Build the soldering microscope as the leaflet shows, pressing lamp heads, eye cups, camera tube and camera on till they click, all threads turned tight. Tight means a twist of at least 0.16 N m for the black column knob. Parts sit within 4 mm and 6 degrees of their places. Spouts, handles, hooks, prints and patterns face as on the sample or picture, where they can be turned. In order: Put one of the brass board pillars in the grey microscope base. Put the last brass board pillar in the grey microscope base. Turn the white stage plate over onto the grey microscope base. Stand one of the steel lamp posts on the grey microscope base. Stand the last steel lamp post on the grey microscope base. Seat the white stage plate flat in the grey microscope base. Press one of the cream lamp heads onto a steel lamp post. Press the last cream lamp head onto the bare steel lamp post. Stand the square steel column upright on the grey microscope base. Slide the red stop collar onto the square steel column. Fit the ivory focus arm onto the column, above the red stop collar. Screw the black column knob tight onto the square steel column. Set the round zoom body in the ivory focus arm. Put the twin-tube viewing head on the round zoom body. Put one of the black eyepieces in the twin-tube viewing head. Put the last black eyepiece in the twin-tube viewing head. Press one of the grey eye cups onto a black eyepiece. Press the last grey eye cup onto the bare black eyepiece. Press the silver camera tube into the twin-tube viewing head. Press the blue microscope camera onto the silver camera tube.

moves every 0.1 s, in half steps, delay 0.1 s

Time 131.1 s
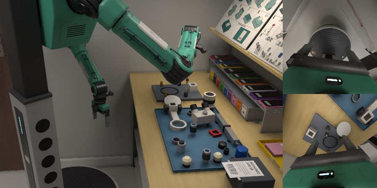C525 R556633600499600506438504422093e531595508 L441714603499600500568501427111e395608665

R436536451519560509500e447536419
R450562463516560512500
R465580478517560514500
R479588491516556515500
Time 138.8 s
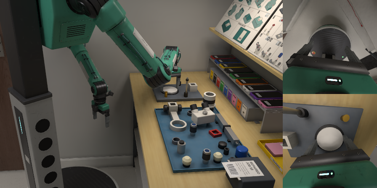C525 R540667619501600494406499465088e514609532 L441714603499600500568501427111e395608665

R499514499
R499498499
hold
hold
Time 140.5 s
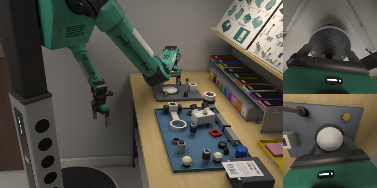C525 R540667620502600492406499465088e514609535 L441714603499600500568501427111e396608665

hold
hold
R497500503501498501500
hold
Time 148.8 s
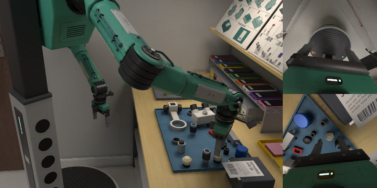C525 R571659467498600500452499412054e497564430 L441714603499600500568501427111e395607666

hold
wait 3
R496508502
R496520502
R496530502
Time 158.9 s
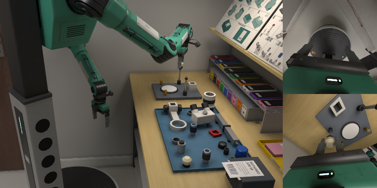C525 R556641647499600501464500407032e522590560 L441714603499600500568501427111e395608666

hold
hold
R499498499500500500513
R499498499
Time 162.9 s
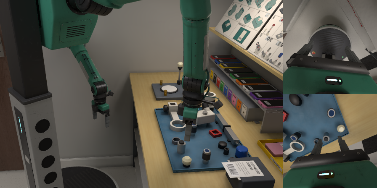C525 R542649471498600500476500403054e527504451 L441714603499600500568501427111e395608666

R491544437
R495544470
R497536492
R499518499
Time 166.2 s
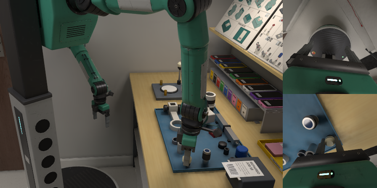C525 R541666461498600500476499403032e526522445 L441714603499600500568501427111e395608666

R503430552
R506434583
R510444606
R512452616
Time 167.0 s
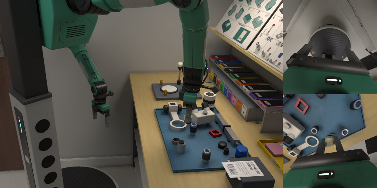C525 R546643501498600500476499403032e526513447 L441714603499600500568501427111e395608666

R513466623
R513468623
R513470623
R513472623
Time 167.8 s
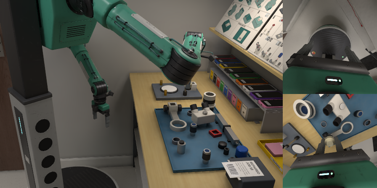C525 R553630555498600500476500403032e528574462 L441714603499600500568501427111e395608666

R512478624
R512478624e529534629
R512482624
R512490621
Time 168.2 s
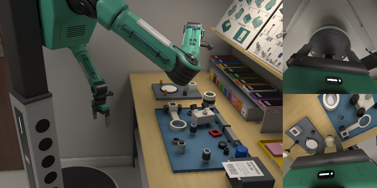C525 R556626582498600500476499403032e534586490 L441714603499600500568501427111e395608666

R510500614
R508516590
R504534559
R502544527
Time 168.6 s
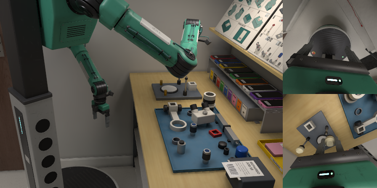C525 R559628605498600499476499403032e536589515 L441714603499600500568501427111e395608666

R500544506
R497528497
hold
R499498499
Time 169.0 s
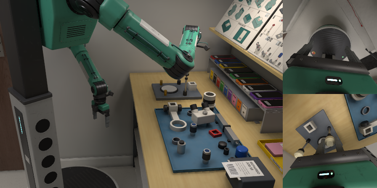C525 R559635607498600500476500403032e534592518 L441714603499600500568501427111e395608666

hold
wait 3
R497496497
hold
R499498499
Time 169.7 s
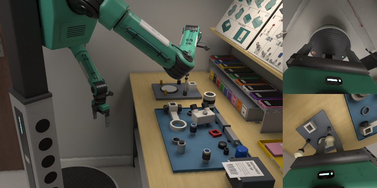C525 R559635607498600500476500403032e534592517 L441714603499600500568501427111e395608666

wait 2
R497500500
R497502503
R499506504
R499508501
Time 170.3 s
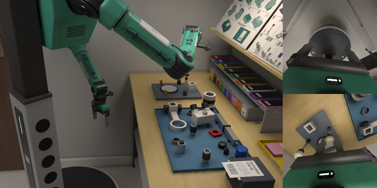C525 R559636607498600500476500403032e534592518 L441714603499600500568501427111e395608666

R497508500
R497506500
hold
hold
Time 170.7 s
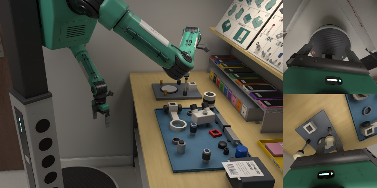C525 R560637607498600500475500403032e534592518 L441714603499600500568501427111e395608666

hold
R497508500
R496512499
R496516499
R497520497
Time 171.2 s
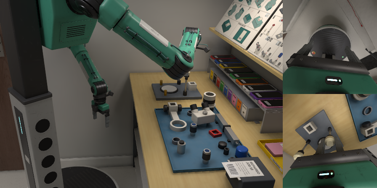C525 R560638607498600500475500403032e534593518 L441714603499600500568501427111e395608665

R496522499
R496526499
R497530497
R496534496
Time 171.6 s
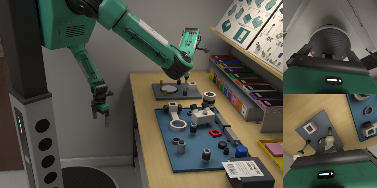C525 R560638607499600501475500403032e533593518 L441714603500600500568501427111e395608665

R496538496
R496542496
R496540496
R496544496
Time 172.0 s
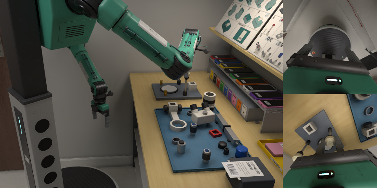C525 R560640608499600501476500403032e533593519 L440714603500600500568501427111e396608665

R496548496
R496550496
hold
hold
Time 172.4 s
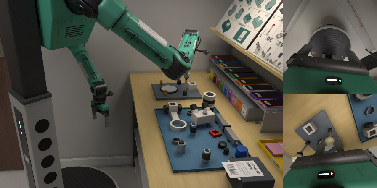C525 R560641608499600501476500403033e533594519 L440714603500600500568501427111e396608665

hold
R501500499500500500500
hold
R501502501
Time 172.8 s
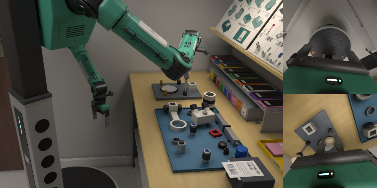C525 R560641608499600501476500403032e533594519 L441714603499600500568501427111e396608665

hold
hold
hold
hold
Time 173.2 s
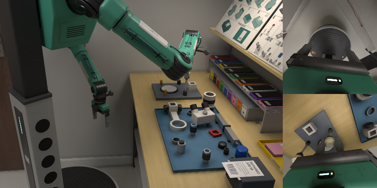C525 R560641608498600500476500403032e533594519 L441714603499600500568501427111e395608666

R499498499
hold
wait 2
R497498500500500500512
hold
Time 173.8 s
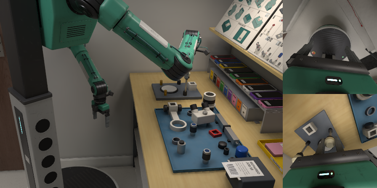C525 R560641608498600501476500403032e533594518 L441714603499600500568501427111e395608666

hold
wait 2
R496496496497500500500
R493492493
R493468496500500500500
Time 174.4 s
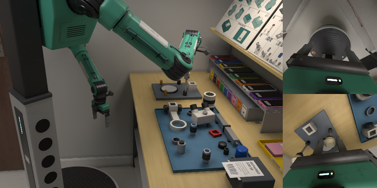C525 R560641608498600500476499403044e533594519 L441714603499600500568501427111e395608666

R497442497
R503432489503502500500
R506438473503506500500
R517458442507514501500
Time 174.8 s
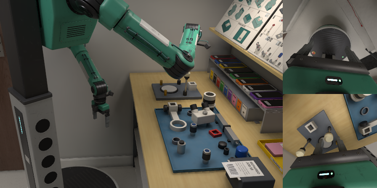C525 R560631606498600501475500403044e535591517 L441714603499600500568501427111e395608666

R526482414513524504500
R533500393517532505500
R536510383519536507500e480490370
R535518382519538507500
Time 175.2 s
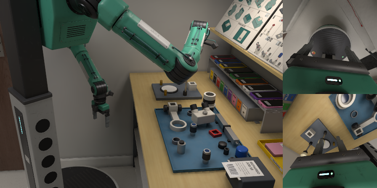C525 R566626589497599510459508409044e534590498 L441714603499600500568501427111e395608666

R536522383519538507500
R535524384519536509500
R535524384519536512500
R535526384519536512500
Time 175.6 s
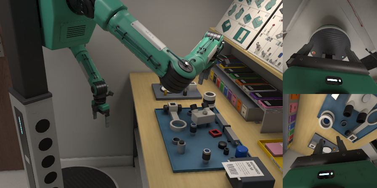C525 R574631564496597526435517426044e526586471 L441714603499600500568501427111e395608666

R535526384519536515500
R535528384519536515500
R535530384517536517500
R534530386517534519500
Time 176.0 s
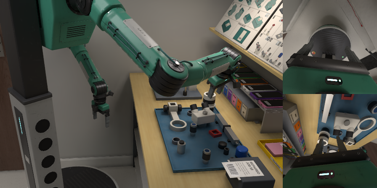C525 R582637538494591541415517449044e517580453 L441714603499600500568501427111e395608666

R534532386517532519500
R534536386517532519500
R532538390516532521500
R526546409513526518500
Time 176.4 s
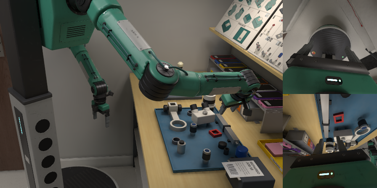C525 R591645513493583555404509475044e509581448 L441714603499600500568501427111e395608666

R519552430510516512500
R510554460504508507500
R501548487500504503500
R497528500
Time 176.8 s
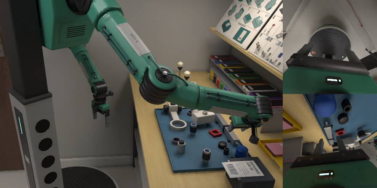C525 R596656497493577563401500489044e510586452 L441714603499600500568501427111e395608666

hold
hold
hold
hold
R496498502
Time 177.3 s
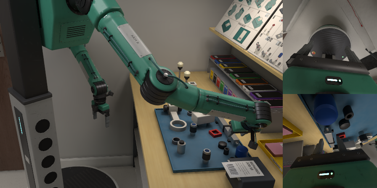C525 R596660496493578562401500489044e511588454 L441714603499600500568501427111e395608666

hold
hold
hold
R500514503
R500530503
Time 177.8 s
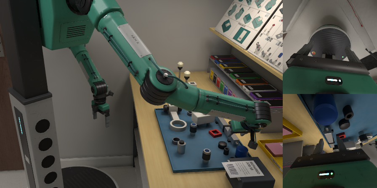C525 R596660497493578562401500489044e511588454 L441714603499600500568501427111e395608666

R500536503
R499532501
R496516502
hold
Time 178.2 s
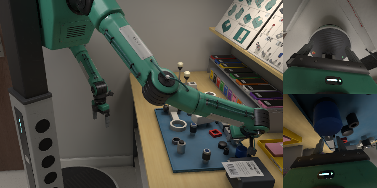C525 R596668497493578562401500489044e513591459 L441714603499600500568501427111e395608666

R497498500500500500500
R497498500500500500460
R497498500500500500460
R497496500500500500466
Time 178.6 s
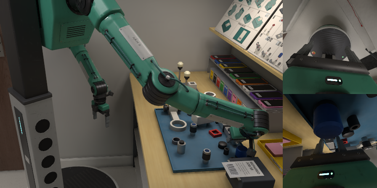C525 R596668497493578562401500489034e513591460 L441714603499600500568501427111e395608666

R497496500
hold
hold
R497474500
R497448500500498497500
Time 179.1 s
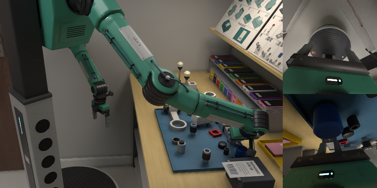C525 R596668497493578562401500489024e513591460 L441714603499600500568501427111e395608666

R502412504500494489500
R503388508498490482500
R508374521495484473500
R508374535492480465500
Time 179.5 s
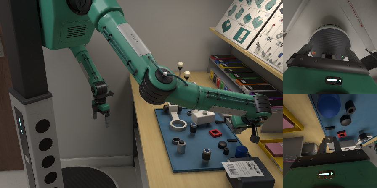C525 R597653498497581559401507485024e509585450 L441714603499600500568501427111e395608666

R507380554490478461500e498452465
R506390569489476462500e509456479
R504400583488474464500e521460492
R500410593486474462500e528462502
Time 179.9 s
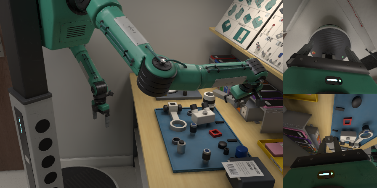C525 R599628509511585551411531468024e508573441 L441714603499600500568501427111e395608666

R496420603486476462500e538458509
R490432606484476465500e547456517
R487444604484476468500
R487452598484478471500e548488540
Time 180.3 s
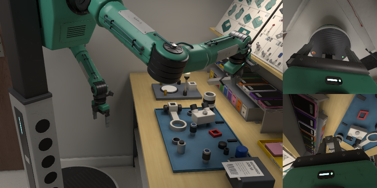C525 R599612530527587542430547447024e517563443 L441714603499600500568501427111e395608666

R486458599482478472500e537556566
R483462608482478472500e535584585
R479466618481478471500e541572597
R475466622477476470500
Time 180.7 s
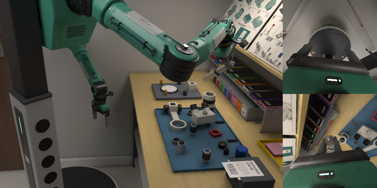C525 R597603552540585533451550429024e526570456 L441714603499600500568501427111e395608666

R472468622475476471500
R469470622475476471500
R466476620474478472500
R464480620471478472500
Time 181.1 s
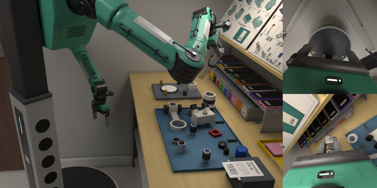C525 R592597579555580523477541412024e535580481 L441714603499600500568501427111e395608666

R461484620470478474500
R458490620470480474500e515504627
R454496616470482477500e508498623
R449502612468482478500e499498623
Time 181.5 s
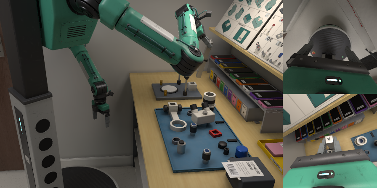C525 R584595605569571513498521402024e540583509 L441714603499600500568501427111e395608666

R449516595473486482500e489502605
R457532569484492488500e484510573
R469542539494496494500
R485544513499498499500
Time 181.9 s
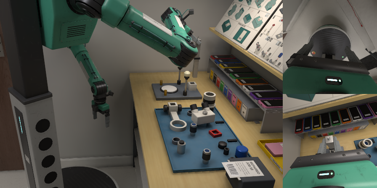C525 R575599626577563507509500400024e539584530 L441714603499600500568501427111e395608666

R494534500
hold
R497500497
hold
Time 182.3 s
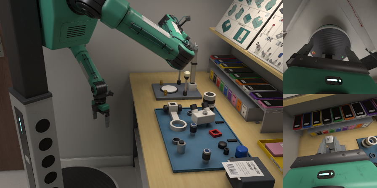C525 R573607628577563507510500400024e536587532 L441714603499600500568501427111e395608666

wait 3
R497494497
R497494497
hold
hold
R497498500
R500500503
R500502506
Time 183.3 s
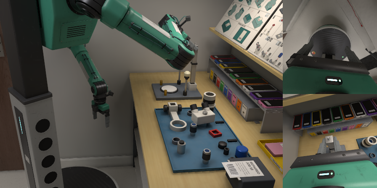C525 R573607628577563507510500400024e536587531 L441714603499600500568501427111e395608666

R499504504
R496506502
R496506499
R496506499
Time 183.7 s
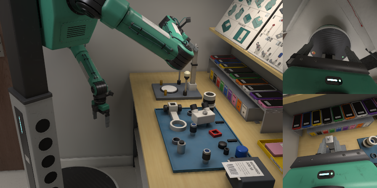C525 R574609629577563507510500400024e536588532 L441714603499600500568501427111e395608666

R496506499
R496508499
R499508499
R499506499
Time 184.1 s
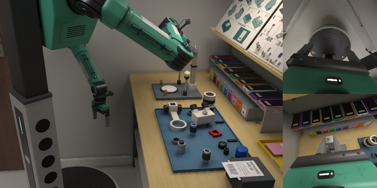C525 R574611629577563507510500400024e535589532 L441714603499600500568501427111e395608666

R496506499
R496506499
R496506499
R497506500
